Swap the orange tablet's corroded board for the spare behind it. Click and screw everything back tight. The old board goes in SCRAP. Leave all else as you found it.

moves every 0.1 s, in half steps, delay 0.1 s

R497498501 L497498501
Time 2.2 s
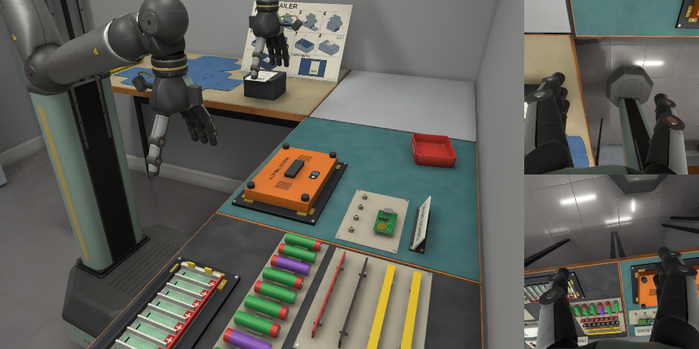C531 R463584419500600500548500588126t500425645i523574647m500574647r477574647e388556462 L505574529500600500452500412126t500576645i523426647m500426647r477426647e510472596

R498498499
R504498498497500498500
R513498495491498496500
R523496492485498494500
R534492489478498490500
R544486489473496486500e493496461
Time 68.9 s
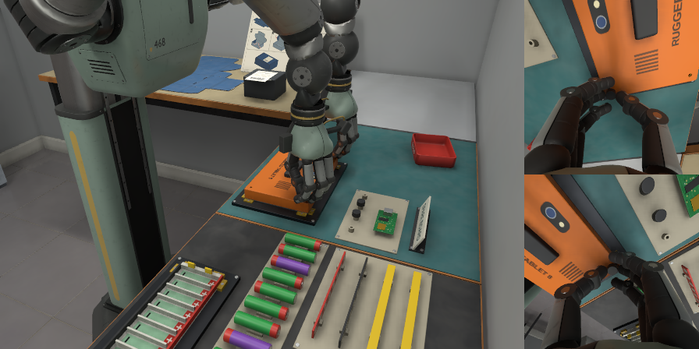C531 R521605413501600498554497416015t500485645i523506644m500518647r477505644e476486375 L541604459502600498428502569015t500515645i523495645m500483647r477494645e549507528

Rt500490500i500513502m500505500r500513502 Lt500510500i500487502m500495500r500487502
R497498501500514500500t500495500i500510502m500502500r500510502 L500498500500516500500t500505500i500489501
R499496502500558500500t500499500i500506501m500499500r500506501 L499496502500560500500t500501500i500494501m500501500r500495501e497484498
R499494502500600500500t500501500m500498499 L499494502500598500500r500497500
R497496501500616500500 L497494501498616499500m500502500
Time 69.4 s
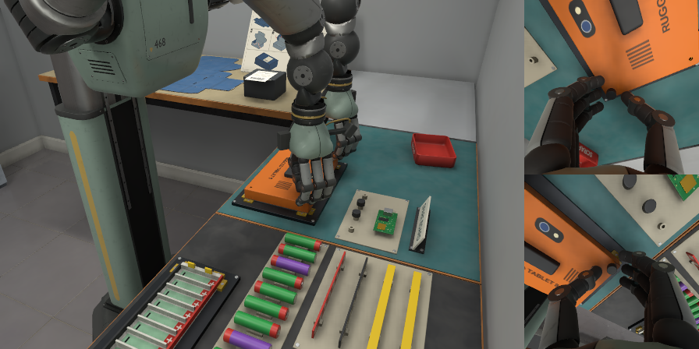C531 R521604413500600497527497404028t500477645i523519646m500522647r477519646e476487374 L542603459501600498452502588028t500523645i523481646m500478647r477481647e549506528

R498498499500618500500m500499500 L497498501498618499500e495480497
R500498500500618500500 L500498500500616500500
R499498502500616500500 L500498500500618500500
R497500501500616500500e501524488 L499498502500618500500e494480488
R498500499500618500500 L497498501500616500500
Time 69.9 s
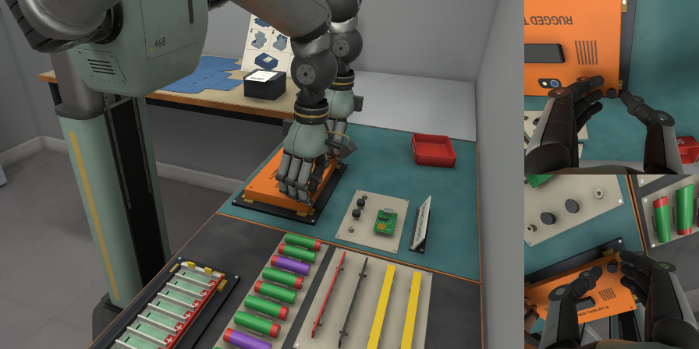C531 R521604413498600498425497434026t500477645i523520646m500521647r477520646e476494370 L542603459498600497558503581026t500523645i523480647m500479647r477479646e548500527

R498498499500618500500 L498498499500616500500e491476482
R497498501500618500500 L500498500500618500500
R498498499500618500500e496524485 L500498500500618500500
R500500500500616500500 L497498501500618500500
R499500502500618500500 L497498501500618500500e487472476
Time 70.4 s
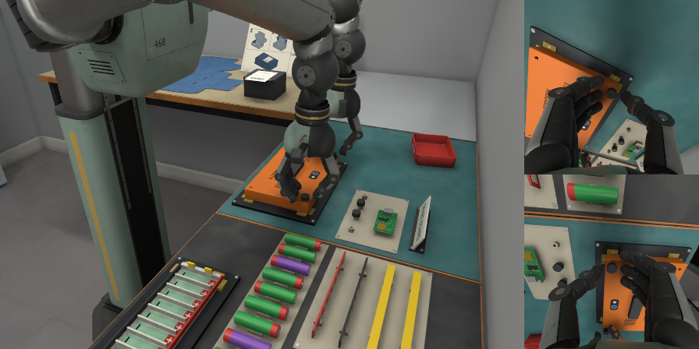C531 R521604413497600501408497539026t500477645i523520646m500521647r477520646e475501366 L542603458497600501599503484026t500523645i523480647m500479647r477479646e545494523

R497498501500618500500 L497498501498618499500
R497498501500618500500e495500494 L497498501498618499500e495492487
R497498501500616500500e495492497 L497498501500616500500
R499498502500616500500 L499500502500616500500e500506493
R497498501502618501500 L499500502500618500500
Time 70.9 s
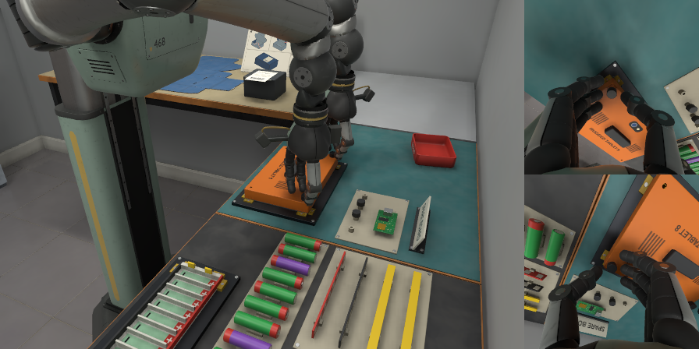C531 R521604413499600502494498600026t500477645i523520646m500521647r477520646e474504363 L542603458499600502528502404026t500523645i523480647m500479647r477479646e542488519

R499498502501616498500e498500499 L499500502500616500500e501504498
R497500501500618500500t500502500i500498500m500497500r500498500e501490503 L497498501500618500500t500498500i500503500m500503500r500502500
R496498502500616500500t500504500i500496500m500495500r500495500 L496498502500616500500t500495500i500505500m500506500r500504500e496490495
R498498503500616500500t500504500i500496500m500495500e505494506 L497498501500618500500i500505500r500504500
R499502502502618501500t500504500i500496500m500495500r500495500 L499500502500618500500t500495500i500505500m500506500r500504500
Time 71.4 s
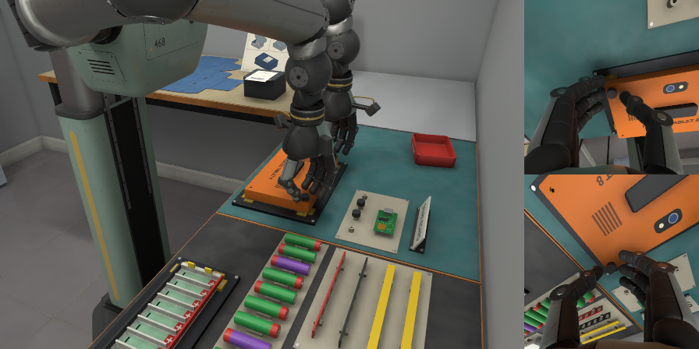C531 R521604413502600501587498549021t500479645i523518646m500518647r477517646e473506362 L541603458502600502426503433020t500520645i523483647m500483647r477482646e542487518

R499502502500604500500t500504500i500496500m500495500r500495500e504510501 L499502502500602500500t500495500i500505500m500506500r500504500
R497502501500560500500t500504500i500496500m500495500r500495500 L499502502499558502500t500495500i500505500m500506500r500504500
Rt500504500i500495500m500494500r500495500 L497500501499518502500t500501500i500505500m500500499r500505500e505508503
Rt500499500i500495500m500499499r500495500 Lt500501500i500505500m500500499r500505500
Ri500495500r500495500 Li500506500r500505500
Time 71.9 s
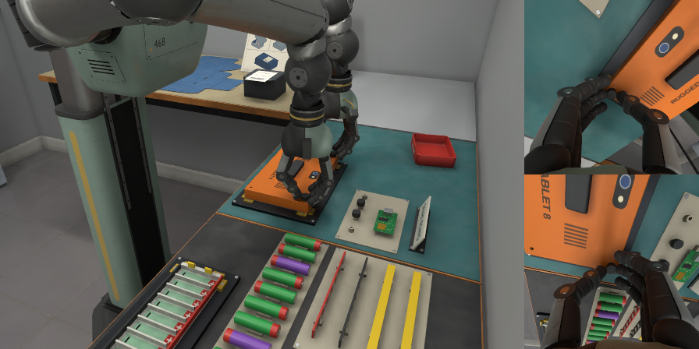C531 R521604413502600500600498491012t500484645i523512646m500514648r477510647e474506363 L541604458502600500401502486014t500517645i523490647m500485647r477488646e540484517

Ri500495500m500500499r500495500 Lr500505500
Ri500495500r500496500 Lr500505500
Rt500501500i500500499r500500499 Lt500499500r500500499
R499498502500498500500t500505499i500500499m500497499r500499499 L499498502500498500500t500495498i500502499m500503499r500500499
R499498502500482500500t500508497i500498498m500495498r500498498 L497498501500482500500t500493497i500503498m500505498r500501499e506512502
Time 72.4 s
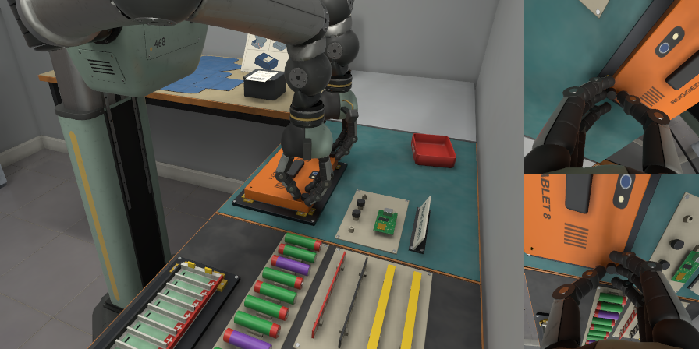C531 R521605413502600500600498492014t500483645i523507646m500514647r477505646e474506363 L541604458502600500401502486014t500517645i523495647m500485647r477493646e541485517

R499498502500440500500t500509497i500497499m500494498r500497499 L497498501500440500500t500496499i500502499m500504499r500501500e520538514
R499498502498404499500 L499498502501402498500
R500498500499386497500m500493498r500498500e498482503 L499500502501386498500m500505498
R500498500501384498500i500499500 L499500502500384500500t500496499m500505498
R500498500500382500500i500499500 L499500502500382500500t500495498i500501499m500506498r500501499
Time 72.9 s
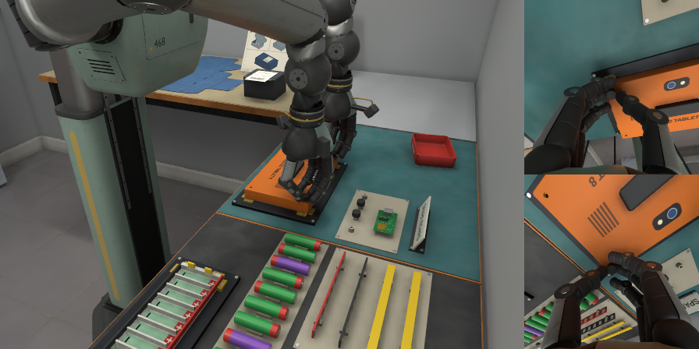C531 R520605413502600502579497561011t500485644i523504645m500514647r477502645e473503363 L541604458502600502437503422012t500515644i523497646m500485647r477494646e544491520

R501498503498382499500m500492498r500499500e505478513 L499500502500382500500t500495498i500502499
R501498503498382499500i500499500 L499500502501382498500t500494497r500502499
R499498502500382500500 L499500502501382498500t500493498m500507498
R499500502500382500500t500508497i500499500m500492497r500499499e508478520 L499500502500384500500e505516506
R499500502500382500500 L498500503500382500500i500501500m500508497r500501500
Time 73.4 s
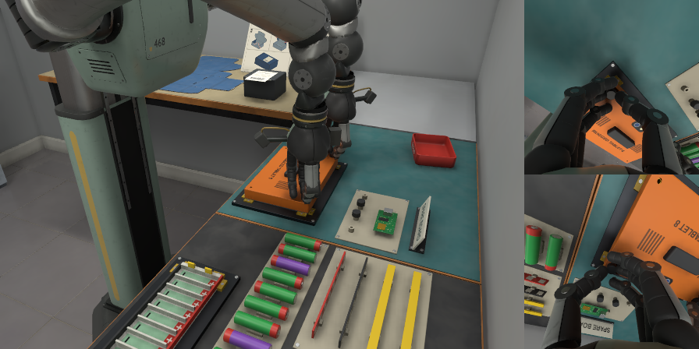C531 R521605413499600503479497598011t500485644i523503645m500514647r477501645e474498365 L542604458499600502543502410011t500514644i523499645m500485647r477496645e547499523

R498498503498382499500 L498500503500382500500r500501500e506520509
R498498503498382499500 L498500503500382500500t500493497i500501500
R498500503500382500500e511474527 L498500503500382500500
R498500503500382500500e508484520 L496500502500382500500e504516508
R498498503498384499500e508498510 L496500502500384500500e503508507
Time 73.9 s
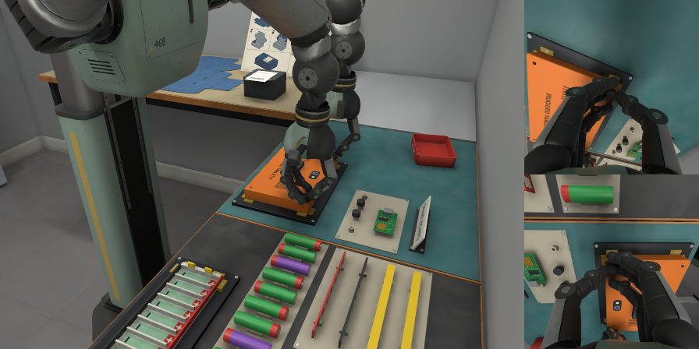C531 R521605413497600501403497524011t500486644i523502645m500514647r477500644e476490372 L542604458498600500600502499011t500514644i523500645m500485647r477496645e549504527

R497498501500382500500e507504505 L496500502500382500500e501502506
R499500502500382500500e505502503 L496500502500384500500e499498502
R498500503501382498500e503504502 L497500501500382500500
R497498501499382497500e501504498 L496500499500382500500
R497500501498382499500 L496500499500382500500e501504498
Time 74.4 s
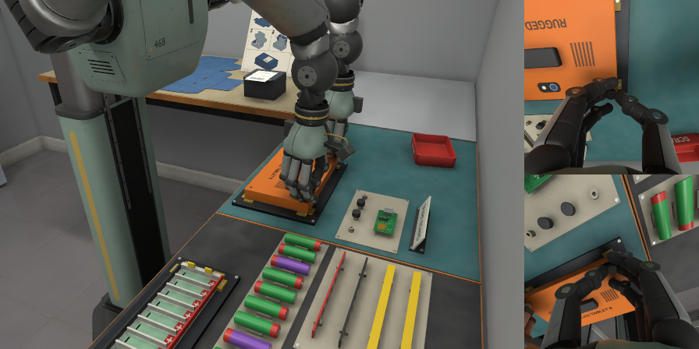C531 R521604413498600498436497423011t500486644i523502645m500515647r477500644e477489373 L542604459499600498544502590011t500513644i523500645m500485647r477497645e549505528

R497500501500382500500e502496504 L497500501500382500500e497494498
R497498501500382500500t500506498m500490497e498500499 L497500501500384500500
R498500499500382500500 L497500498500382500500e499494494
R498500499500398500500t500504499m500493498 L498500499498396499500t500496499m500506498
R499498502501442498500t500501500m500499500 L498500499498442499500t500499500m500501500
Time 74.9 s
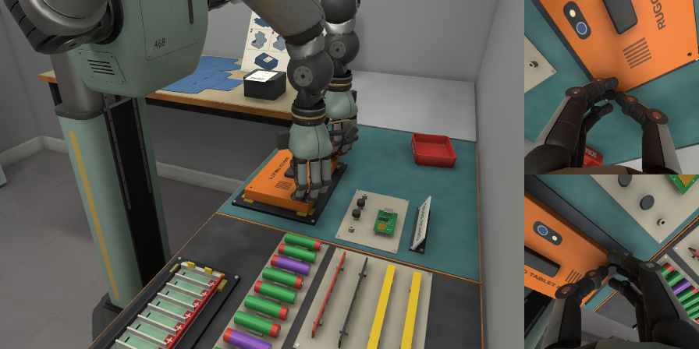C531 R521604413500600497541497409011t500486644i523502645m500514647r477500644e476487374 L541604459502600498440502580011t500513644i523500645m500485647r477497645e549505528

R499500502t500500499m500501500 Lt500501500m500499500
Ri500501500m500501500r500501500 Li500499500r500499500
Rt500499500i500502500m500501500r500502500 Lt500501500i500498500m500499500r500498500
Rt500499500m500501500 Lt500501500m500499500
Rt500496500i500505500m500504499r500504500 Lt500503500i500495500m500496500r500495500
Rt500491500i500512501m500506499r500512501 Lt500509500i500488501m500493500r500488501
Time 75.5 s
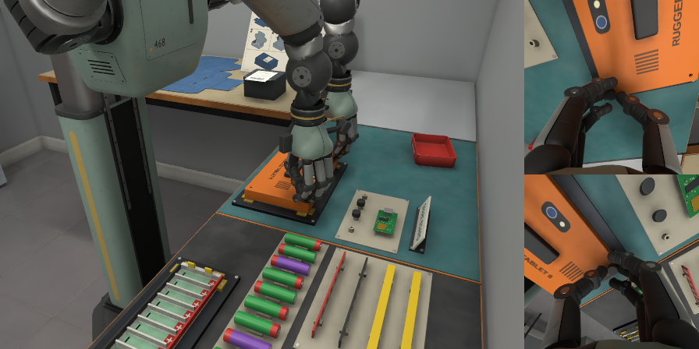C531 R521605414501600498554498416015t500485644i523504645m500517648r477502644e476486375 L541604459502600498428503569015t500516644i523499645m500483647r477495645e549506528

R498498499500526500500i500514501r500516502 L499496502500524500500t500510500i500484502m500495500r500487502e498490496
R498494499500568500500t500495501i500512502m500502500r500514502 L499494502500568500500t500506501i500486502m500498500r500489502
R497494501500598500500t500499501i500507501m500499500 L497494501500598500500t500502501i500491501m500501500
R497498501499608502500r500504501 L497496501500608500500t500499500i500495500e495480494
R500498500500608500500t500501500 L500496500500608500500t500498500
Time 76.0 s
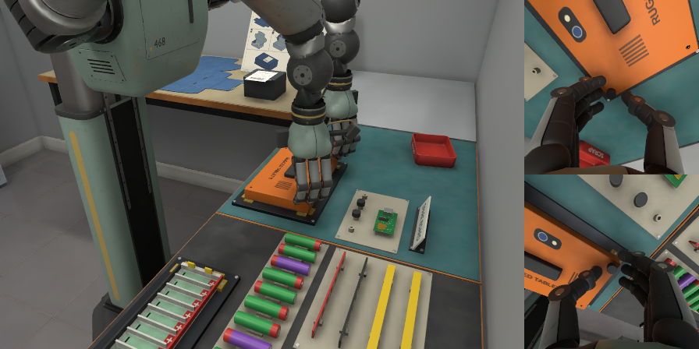C531 R521604413500600498513498401027t500477645i523519646m500522647r477518646e476489373 L541603459501600497465503594028t500524645i523482647m500478647r477481646e549503528

R500498500500610500500i500501500 L500498500500610500500
R497498501500610500500r500501500e501522491 L497500501500610500500e494478488
R497498501500608500500 L499498502500608500500
R497498501500608500500 L499498502500608500500
R500500500500608500500 L498498499500608500500e493480485
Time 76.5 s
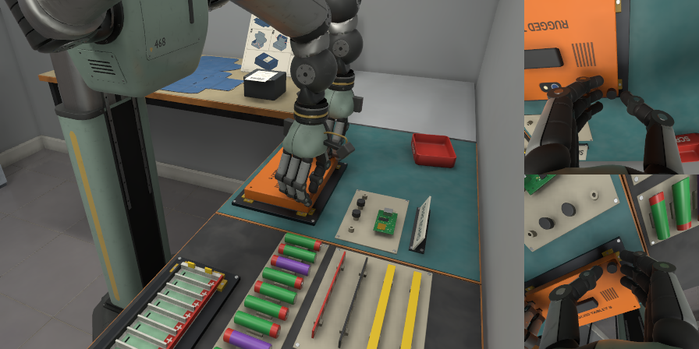C531 R521604413498600498421497438025t500477645i523520646m500521647r477520647e476495369 L542603459498600498563503578026t500522645i523480646m500479647r477480647e547497526

R500500500500608500500 L498498499500608500500
R498498499500610500500e496522488 L500498500500610500500e490476483
R497498501502608501500 L499500502500608500500
R497498501500608500500 L497498501500608500500
R497500501500608500500e497520491 L497498501498608499500e495490487
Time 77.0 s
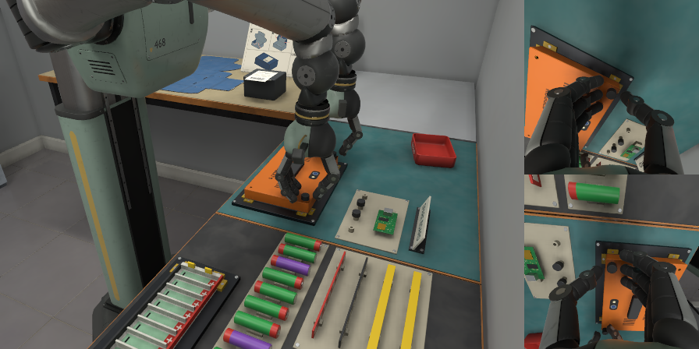C531 R521604413497600501407497536025t500477645i523520646m500521647r477520647e475502365 L542603459497600501599503486026t500522645i523480646m500479647r477480647e544491522

R497500501500608500500 L499498502500608500500
R499498502500608500500e497498498 L499498502500608500500e498498492
R497498501500608500500 L497498501500608500500e502506497
R499498502500610500500 L496500502499610502500
R499500502502610501500e498508496 L497500501500610500500e501504496
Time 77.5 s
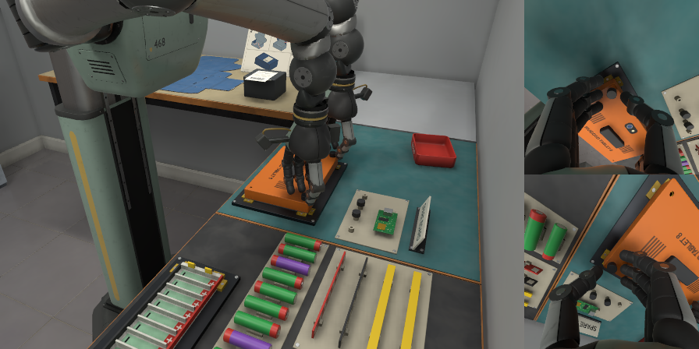C531 R521604413499600502483498599025t500477645i523520646m500521647r477520647e474504363 L542603458499600502539502408026t500522645i523480646m500479647r477480647e543489519

R499498502500608500500t500503500i500497500m500497500r500497500e501490503 L500498500500608500500t500497500i500503500m500505499r500504500
R499498502500608500500t500505500i500495500m500495500r500495500 L499498502500608500500t500495500i500504500m500506499r500505500e498496496
R499498502500608500500t500505500m500495500e499510497 L499498502498608499500t500495500i500504500m500506500r500505500e503504502
R497502501500610500500t500505500i500495500m500495500r500495500e504494505 L497502501500610500500t500495500i500505500m500505500r500505500
R497502501500584500500t500505500i500495500m500495500r500495500 L496502502500584500500t500495500i500504500m500505500r500505500e503506499
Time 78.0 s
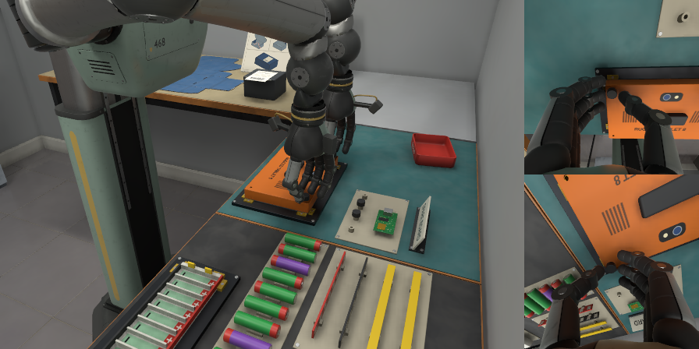C531 R521604413501600501576498564018t500481645i523517646m500517647r477517647e473505362 L542603458502600502440503420017t500519645i523483646m500484646r477484647e542488519

R498500503501540498500t500505500i500495500m500495500r500495500 L498500503500540500500t500495500i500505500m500502500r500505500
Rt500499500i500495500m500499500r500495500 L499500502t500501500i500505500m500501500r500505500e508516506
R499500502500500500500t500499500i500495500r500495500 Lt500501500r500505500
Ri500495500m500500499r500495500 Li500505500r500506500
Ri500495500r500495500 Li500505500m500501499
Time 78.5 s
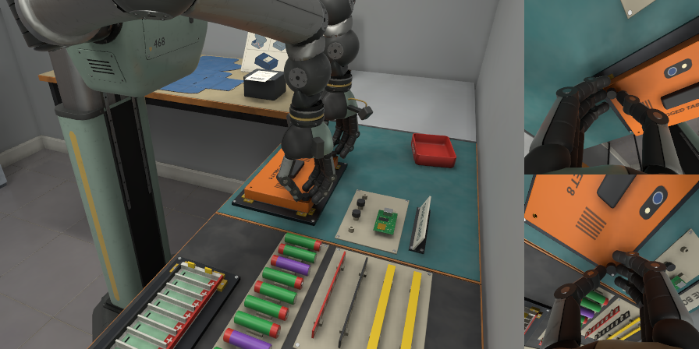C531 R521604413502600501595498531014t500483645i523510647m500514647r477510647e473505363 L541603458502600501414503449014t500517645i523489646m500485647r477491647e543490520

Rt500503499i500500499m500498500r500499500 Li500505500
R497498501500498500500t500507498i500499499m500496499r500499499 L497500501500498500500t500497499i500500499m500503499r500501499
R497498501500496500500t500510496i500498498m500494498r500498498 L499500502500496500500t500493498i500500499m500505499r500502499
R499498502500474500500t500510496m500493498 L499498502500474500500t500490496i500502498m500506498r500504498
R499498502500434500500i500497499m500492498r500498499 L499498502500432500500t500490496m500506498
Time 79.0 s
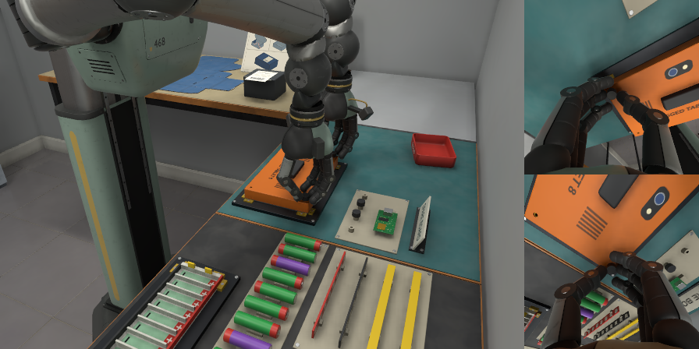C531 R520605413502600501595498532012t500485645i523506646m500514647r477505646e473505363 L542604458502600501415503447013t500516645i523494646m500486647r477496646e543490520

R501498503500404500500e503482509 L499498502500404500500m500507498
R501498503498392499500m500492497 L499498502500394500500
R499498502498390499500 L501498503500392500500i500501500
R499498502500392500500t500508497m500492497e504480512 L501498503501392498500m500508497e508520506
R501498503500392500500 L501500503501392498500
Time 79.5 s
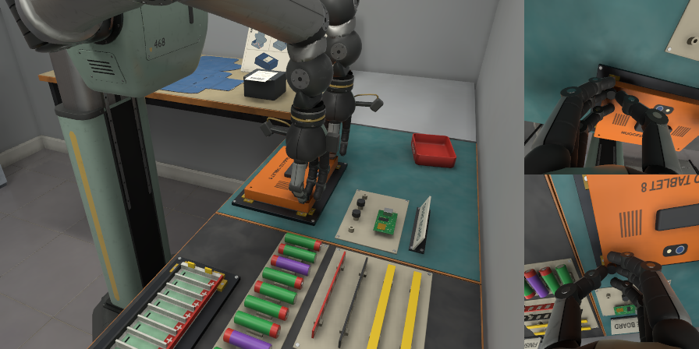C531 R521605413501600502538498592011t500485644i523503645m500514647r477504645e473501364 L541604458500600502483502401011t500514645i523496644m500486647r477499645e546496522

R499498502500390500500 L498498503500390500500
R498498503500390500500e507478517 L498498503500390500500
R499498504498390499500 L498500503500390500500
R498498503498392499500 L498500503500392500500e506520509
R498498503500392500500 L498498503500392500500
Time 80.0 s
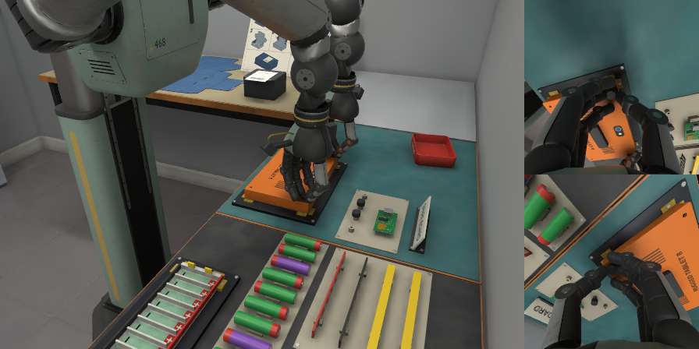C531 R521605413498600502440497580011t500485644i523503645m500514647r477504645e475494368 L542604458498600501577502436011t500514645i523496645m500486647r477499645e548503525

R498498503500392500500e508476523 L498498503500392500500e499500504
R498498503500392500500e507490515 L496500502500392500500
R498498503500390500500 L496498502501390498500
R499500502501390498500e505500506 L496498502500390500500e501508506
R496498502499392497500e503506499 L496500502500392500500e499492502
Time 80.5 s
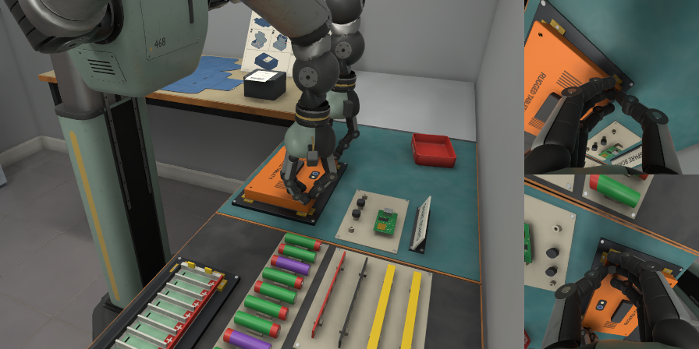C531 R521604413496600500401496489011t500486644i523503645m500514647r477504645e477489373 L542604458498600499594502533011t500514644i523496645m500486647r477499645e549505528

R496498502498392499500t500507498m500490497 L496498502500392500500
R497500501500392500500e504500505 L494498501500392500500e503512502
R497500501500390500500e502502501 L497500501500392500500e498496496
R497500501500390500500m500489496r500499500e500502500 L497500501500392500500e499494494
R497500501500392500500e499504497 L496498499500390500500
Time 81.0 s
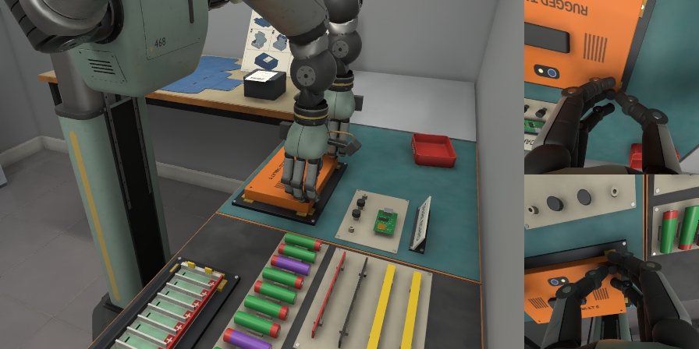C531 R521604414498600498459497409011t500487644i523503645m500515647r477504645e477489373 L542604459500600497520503598011t500514644i523496645m500485647r477499645e549505528

R498500499501392498500 L498498499500390500500e499496494
R500500500499390497500 L498500499500390500500e498492492
R498498499498414499500t500503499m500494498 L498498499500416500500t500497499m500505499
R499500502500460500500t500501500m500500501 L498498499500460500500t500501500m500500501
R499500502t500499500i500501500m500501500r500501500 Li500499500m500499500r500499500
